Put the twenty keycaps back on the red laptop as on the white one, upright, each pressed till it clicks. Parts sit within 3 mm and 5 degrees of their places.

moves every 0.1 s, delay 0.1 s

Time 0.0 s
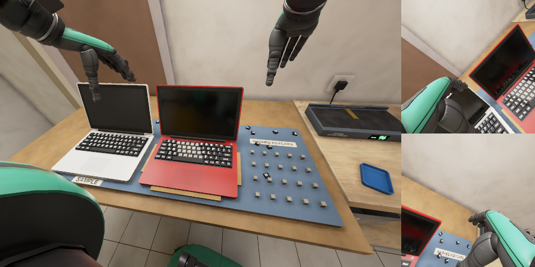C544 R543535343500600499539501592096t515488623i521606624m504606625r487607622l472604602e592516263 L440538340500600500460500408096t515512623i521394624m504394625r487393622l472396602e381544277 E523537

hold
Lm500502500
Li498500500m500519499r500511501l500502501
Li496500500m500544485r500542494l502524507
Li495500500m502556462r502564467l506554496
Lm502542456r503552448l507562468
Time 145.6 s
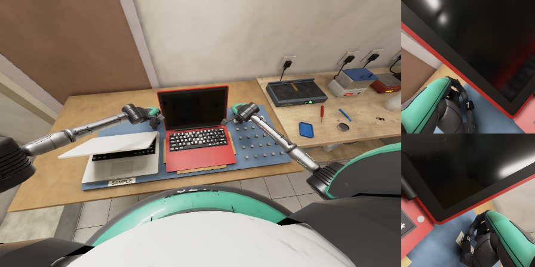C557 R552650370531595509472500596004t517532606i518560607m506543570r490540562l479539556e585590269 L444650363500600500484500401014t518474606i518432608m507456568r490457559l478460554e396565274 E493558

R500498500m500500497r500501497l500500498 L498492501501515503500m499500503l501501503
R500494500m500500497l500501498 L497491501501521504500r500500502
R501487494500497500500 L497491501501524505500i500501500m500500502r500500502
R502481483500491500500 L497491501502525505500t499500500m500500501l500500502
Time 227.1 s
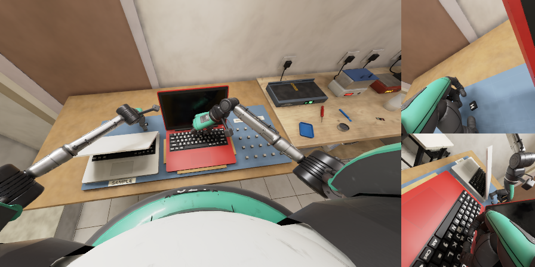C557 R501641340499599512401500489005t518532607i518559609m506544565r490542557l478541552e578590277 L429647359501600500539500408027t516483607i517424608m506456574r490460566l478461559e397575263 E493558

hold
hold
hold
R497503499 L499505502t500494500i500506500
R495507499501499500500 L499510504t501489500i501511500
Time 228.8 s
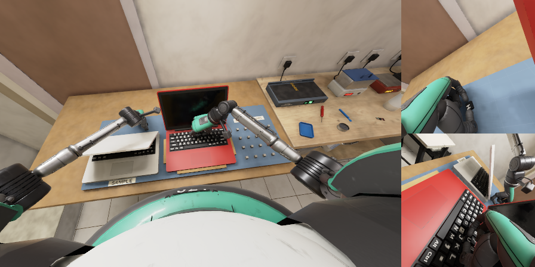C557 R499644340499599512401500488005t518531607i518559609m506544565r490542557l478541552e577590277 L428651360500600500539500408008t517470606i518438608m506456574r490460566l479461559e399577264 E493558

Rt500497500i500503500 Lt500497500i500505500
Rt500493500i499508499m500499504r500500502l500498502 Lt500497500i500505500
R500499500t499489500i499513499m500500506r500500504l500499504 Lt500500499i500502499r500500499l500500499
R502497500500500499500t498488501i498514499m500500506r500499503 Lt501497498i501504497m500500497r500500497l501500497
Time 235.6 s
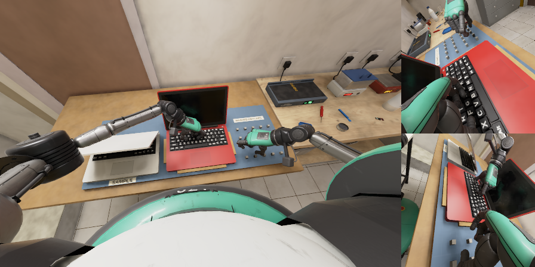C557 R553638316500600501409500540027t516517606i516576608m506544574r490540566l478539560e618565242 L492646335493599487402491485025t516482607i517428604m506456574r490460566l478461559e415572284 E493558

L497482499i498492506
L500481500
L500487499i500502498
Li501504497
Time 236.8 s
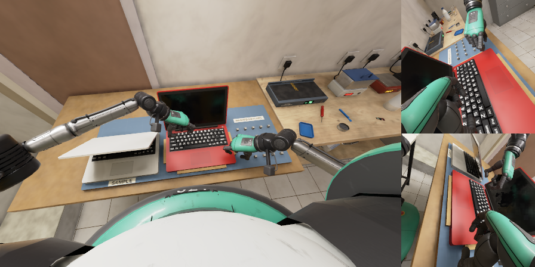C557 R535638309501600503407500538019t517522606i517570608m506544574r490540566l478539560e613573240 L479627329497599488405494470027t516482607i516423608m506456574r490460566l478461560e398565276 E493558

R441501480503497499500t500498500i500499500e464536496 L462466485503486495500
R441501480503497499500t500502499i500497499m500500498r500500498l501500499e460534496 L462468483504486494500
R441501480504497499500t500504500i499500500m500499500r500499500l501500500e457531496 L461470480505486493500
R441502479504497499500t500502500i500498500r500500499e456528496 L460474477507486492500
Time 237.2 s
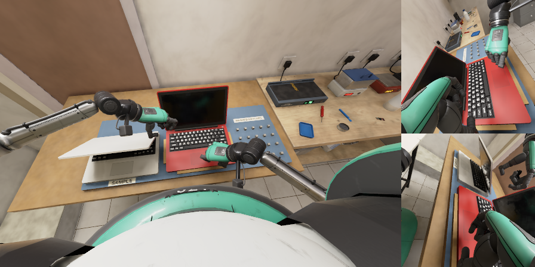C557 R510639301503600508406500534017t517523606i517567607m506544573r490540565l479539559e599587238 L464613323507600494412503452027t516482607i516423608m506456574r490460566l478461560e381555259 E493558

R441501479504497499500t500501501i500501501m500500501r500500501e454525496 L459478475508485492500
R440500480503497499500t500501500e452522497 L459481473509484492500
R441501482503496499500i500501500e451518498 L459487472509483492500
R443501484503497499500e453513500 L461492472510484492500
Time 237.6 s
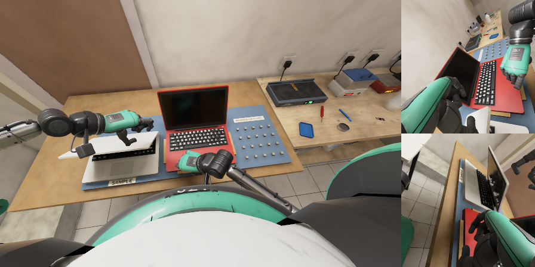C557 R486639294504599513404501530014t517526607i517567608m506544574r490540566l479539559e581598237 L448604314518598509426519435027t516482607i516423608m506456574r490460566l478461560e372538235 E493558

R454501489503498500500e462509501 L469499478508486494500
R466501495502498500500e475505507 L476503485506489496500
R473502498502498500500e484503514 L481505489505491497500
R475501499e485502515 L482505490505491498500
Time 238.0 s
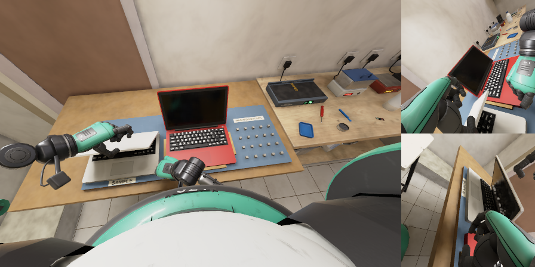C557 R469640290505599516404501526014t517526606i517567608m506544574r490540566l479539560e565602239 L436604307523595523441532426027t516482607i516423608m506456574r490460566l478461560e372522218 E493558

R473501500501499500500 L483507490505489498500
R469502504501499500500 L482511489506486497500
R465503510502499500500 L482513489507484497500
R466503513502499500500 L486515491507484497500
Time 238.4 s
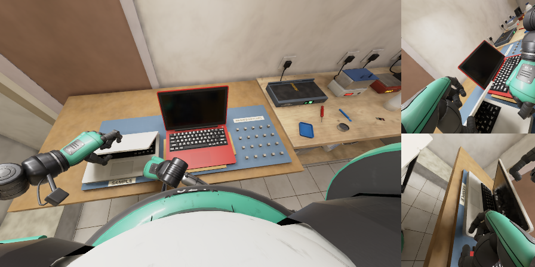C557 R457641291505598518403501525014t517526606i517567608m506544574r490540566l479539560e556603244 L428607303520592534455540420027t516482607i516423608m506456574r490460566l478461560e376528204 E493558

R471503514e475497518 L490514494506485498500
R481502512e485497517 L494511497504489499500
R492501507501500501500 L498505499502495499500
hold
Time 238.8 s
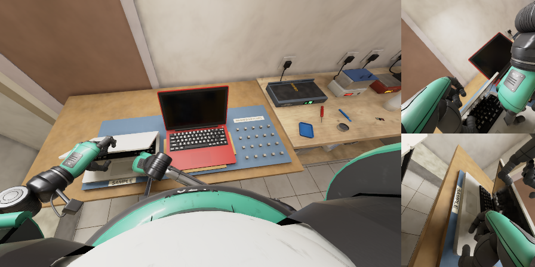C557 R447642296506598520403501524014t517526606i517567608m506544574r490540566l479539560e545602251 L423612301515588544471547416027t516482607i516423608m506456574r490460566l478461560e385541190 E493558

L500500500500500500500
hold
hold
hold
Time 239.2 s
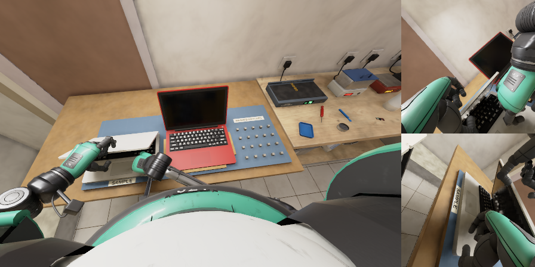C557 R447642296505598520403500524014t517526606i517567608m506544574r490540566l479539560e545602251 L423612301515588544471547416027t516482607i516423608m506456574r490460566l478461560e385542189 E493558

hold
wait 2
Le498497502
hold
Le495493504
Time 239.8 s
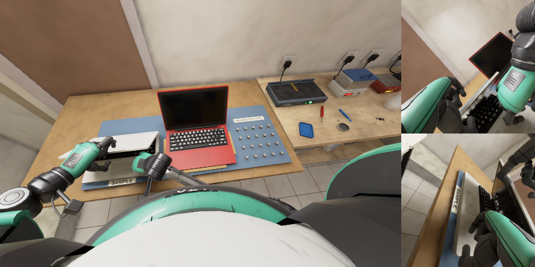C557 R447642296505598520403500524014t517526606i517567608m506544574r490540566l479539560e545602251 L423612301515588544471547416027t516482607i516423608m506456574r490460566l478461560e385542189 E493558

hold
L500500500e491487509
Le489484513
Le486479518
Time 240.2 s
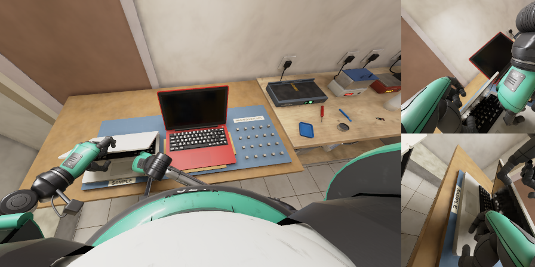C557 R447642296505598520403500524014t517526606i517567608m506544574r490540566l479539560e546602251 L423612301515588544471547417027t516482607i516423608m506456574r490460566l478461560e383539191 E493558

L499500500e487479519
Re500499500 L499500500500500501500e489479519
Le491481518
R500500500 Le492484518
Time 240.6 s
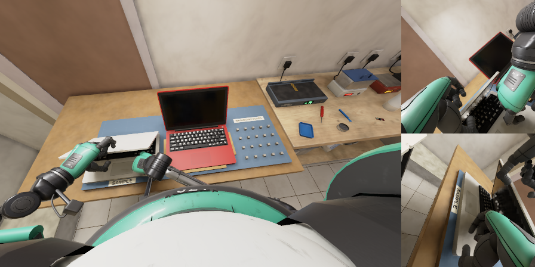C557 R447642296505598520403500524014t517526606i517567608m506544574r490540566l479539560e546602251 L423612301516588544471547417027t516482607i516423608m506456574r490460566l478461560e378531199 E493558

Le493485516
L499499500e495487515
Le495486515
Le496489516
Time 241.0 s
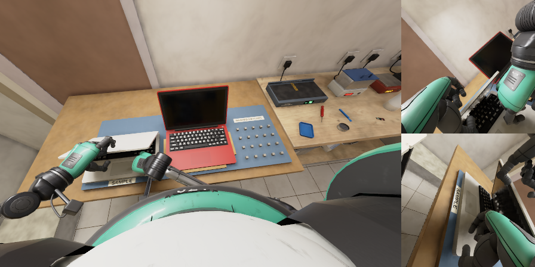C557 R447642296505598520403500524014t517526606i517567608m506544574r490540566l479539560e545602251 L423612301516588545471547417027t516482607i516423608m506456574r490460566l478461560e375525206 E493558

Le496489513
Le497490514
Le497490512
Le498492513
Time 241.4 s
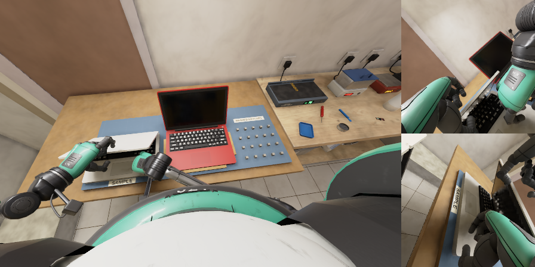C557 R447642296505598520403500524014t517526606i517567608m506544574r490540566l479539560e545602251 L423612301516588545471547417027t516482607i516423608m506456574r490460566l478461560e374520211 E493558

L500499500500500501500e498490513
Le499492515
Le499491514
Le499492514
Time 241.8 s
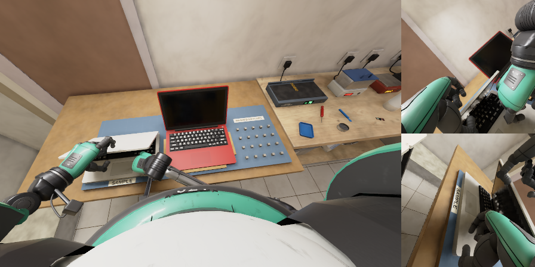C557 R447642296505598520403500524014t517526606i517567608m506544574r490540566l479539560e545602251 L423612301515588545471547417027t516482607i516423608m506456574r490460566l478461560e373517217 E493558

Le499491514
Le500492516
R500503501 L500502504
R500508503 L499508513e497511509
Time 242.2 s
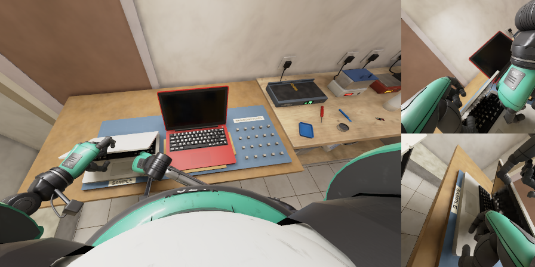C557 R447642296505598520403500524014t517526606i517567608m506544574r490540566l479539560e545602251 L423612301515588545472547416027t516482607i516423608m506456574r490460566l478461560e373513223 E493558

R500512504 L498511520
R500514503 L497511520
R500513501 L498505516
R500511500 L499500511
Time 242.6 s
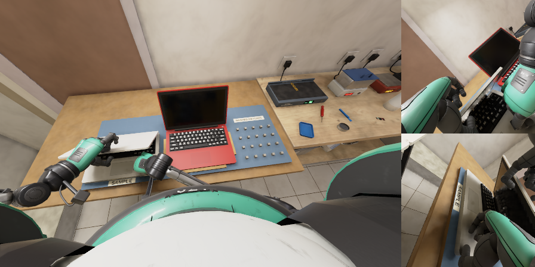C557 R447645297505598520403500524014t517526606i517567608m506544574r490540566l479539560e545602251 L423615306515588545472547416027t516482607i516423608m506456574r490460566l478461560e372519226 E493558

R501513499 L499495508
Ri500502502 L498490510
Ri499502503 L497485514499500500500
Rt501499502 L496480522498500501500
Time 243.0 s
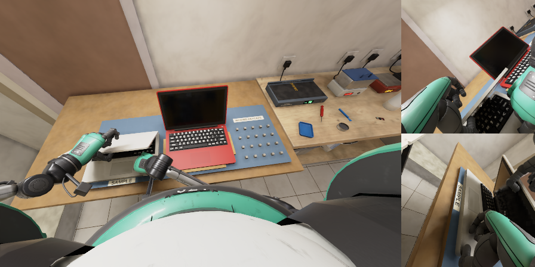C557 R446647298504598521403499524013t516527605i518566606m506544574r490540566l479539560e544602252 L422614311515588544472547416028t516483607i516423608m506456574r490460566l478461560e371520226 E493558

Rt501501501i500501502 L496476528496500502500
Rt501503501i500499501m500500497r500500497l500500498 L497477530494500502500t498496498
L497479531492501503500t497495497e501487514
R502512499499499498500i500498501m500500497r500500497l501500497 L497482532490501503500t497494497e504479529
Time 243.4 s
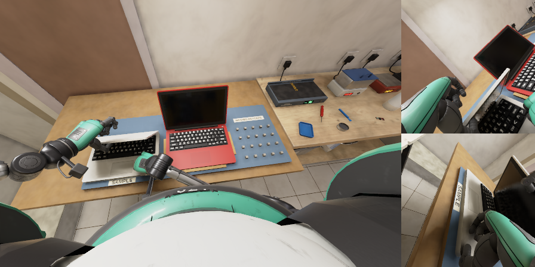C557 R446647299504598521403498525011t516528604i518566605m506544573r490540566l479539559e545602252 L421607320513591539471542414031t518486608i516423608m506456574r490460566l478461560e371518227 E493558

Rm500500497r500500497l501500497 L497485533490501504500t496494497
Ri500500502m500500497r500500497 L498487535489500504500t496494497
Rt501499501m500500497r500501498l500501498 L499488538489500504500t496495497
Rt501498502i499501502m500500499 L499490541488500504500
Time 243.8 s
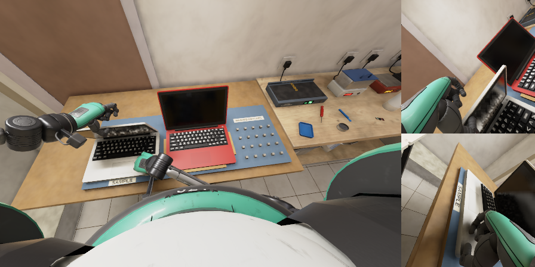C557 R446647298504598521403499524009t516530604i518565605m507544569r490540561l479539556e545602253 L419602330509596526469528409028t517483607i516423608m506456574r490460566l478461560e375507241 E493558

Rm500500501r499501501l500501501 L499493542488501504500
Ri499502502m500500502 L498496542488500504500
Rt501498502m500500502r500500502l500500502 L498499542488500504500
Rm500500502 L498502542488500505500
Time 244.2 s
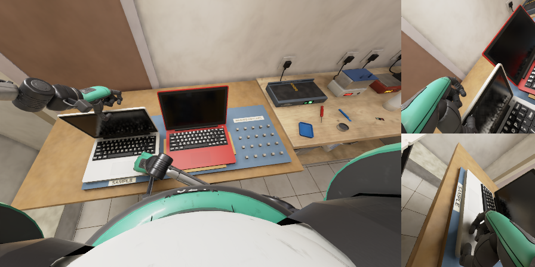C557 R446647298504598521403499524009t516530604i518564605m507544569r490541562l479540556e545602253 L418600343504599510468510406027t515482607i516423608m506456574r490460566l478461560e388493263 E493558

Rl500499501 L498504542489500505500e528506539
Rr500500501 L498506539492500504500t499497497
Rm500500501l500500501 L497507535496500502500
L497506528
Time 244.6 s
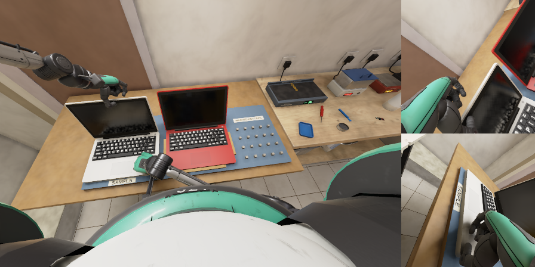C557 R445647298504598521403499524009t516530604i518565605m507544571r490541563l479539557e545602252 L417602357498600494468494406027t515482607i516423608m506456574r490460566l478461560e399494278 E493558

L498505522e499516509
Rm500500501r500500501 L498503515
L498502510
hold
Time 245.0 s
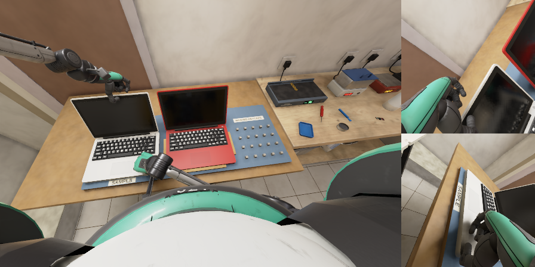C557 R446647298504598521403499524009t516530604i518565605m507544572r490541564l478540558e545602253 L416604364498600493468492406026t516481606i516423608m506456574r490460566l478461560e399500282 E493558

Lt498499498
hold
R503509499t501497503i499502503 L499499503
R503499499t501494503i499505503m500500501l500499501 L499495500
R506488500t499490504i499508503m500500502r500499501 L499489496t498500499e495492491
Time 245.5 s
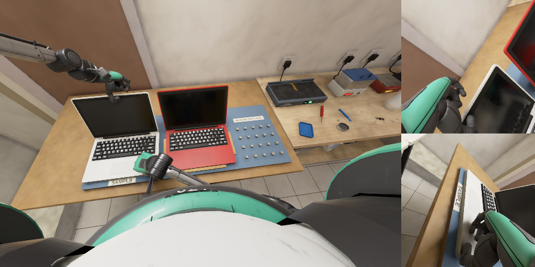C557 R446647298504598520403499524009t516530604i518565605m507544572r490541564l478540558e545602252 L416604365498600493468493406026t516481606i516423608m506456574r490460566l478461560e400500282 E493558

R516480504500503499500t499489503i499510502r500500502l500500501 L499477496e492489486
R529476507499506500500t499493500i499507500l501500501 L501470496t500502501e491489484
R545477511499509501500r500500501e534502499 L502476492t501502501e492490484
R556478514498511501500e546499505 L502488484t501502501e492492484
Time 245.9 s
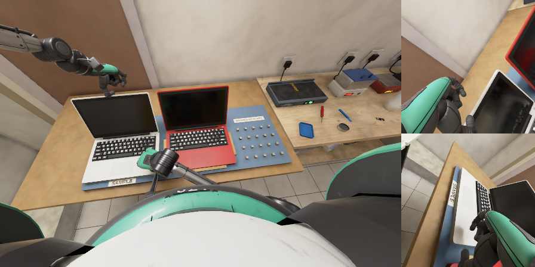C557 R454639299506598519404500529026t516518607i516576608m507544574r490541566l479539559e549602251 L416595363498600494468493406026t515481606i516423608m506456574r490460566l478461560e398497277 E493558

R562480517498512500500e546497497 L502495477500500500500e492490482
R563483518497512500500e542495488 L503495473e492488479
R564487518497512501500e541493485 L503495470501499500500e493487478
R565488517497513501500 L502495469
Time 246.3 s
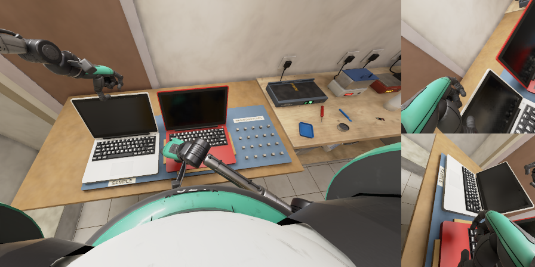C557 R479632306507599515410500544027t516518607i516576608m507544574r490540566l479539559e567601249 L417592353498600494468494406027t516482606i516423608m506456574r490460566l478461560e394492269 E493558

R565488517497513501500 L503495470501500499500e495488477
R565488517497512501500 L503494471501500499500e495489476
R565488518497512502500 L503494471501500500500e496489476
R565488518497513502500 L503494471501500500500e499487477
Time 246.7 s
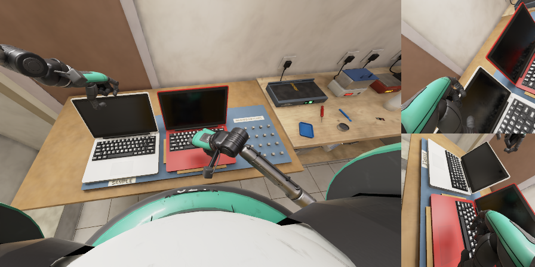C557 R505627312506599510419500559027t516518607i516576608m507544574r490540566l479539559e584596244 L419590342499600497468497405027t516482606i516423608m506456574r490460566l478461560e392487260 E493558

R565488517497513502500 L503495470501500500500e501486477
R565488516497513502500 L503495470501500499500
R565487515497513502500e530474484 L503495472501500499500
R564486514497513502500e524476482 L503495474501500500500
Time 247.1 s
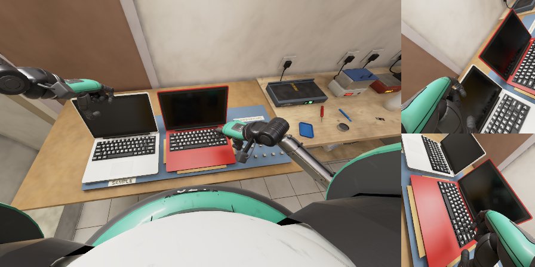C557 R531622319504600505431499572027t516518607i516576608m507544574r490540566l479539559e600586238 L420587330500600499468499405027t516482606i516423608m506456574r490460566l478461560e392481251 E493558

R561487512497512502500e519479481 L502496479
R557488511498512502500 L502498484500500500500
R547489509499510501500 L502499492
R534491507499508501500 L500500497
